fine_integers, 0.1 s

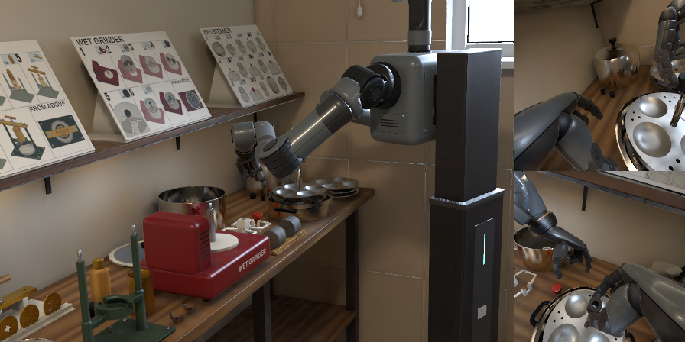R 494 45 996, -17 32 -93, 96 28 -8, 8, tips 17 30 123, 25 64 125, 6 44 67, -13 42 60. L 561 174 930, -16 -30 -94, -93 37 3, 42, tips 17 -3 123, 27 -89 125, 6 -35 77, -13 -40 67. Base. Camera -1095 1672 1473, 72 -65 -22, -68 -74 -4
49378,4521,99554,-16935,-22242,-2134,757,1716,3004,12345,2508,6436,12489,560,4386,6719,-1337,4155,5974,56091,17441,93024,15936,-23379,2334,4218,1715,-314,12340,2738,-8874,12498,560,-3491,7662,-1309,-4019,6721,0,0,0

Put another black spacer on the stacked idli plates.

49289,4590,98680,-16890,-22166,-2112,0,1812,3419,12252,2507,5930,12381,560,4430,6693,-1352,4157,6002,56090,17441,93016,15935,-23378,2334,4199,1701,-379,12381,2745,-8841,12478,560,-3491,7673,-1305,-4055,6671,0,0,4
